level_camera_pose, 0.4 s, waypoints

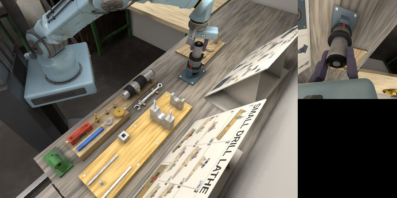R 174 481 654, 0 100 0, -98 0 19, 37. Base. Camera 636, -2 78 62, 100 2 0
R544620413500600500402500519037 B500500500

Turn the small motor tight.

R544619415500600500413500549031
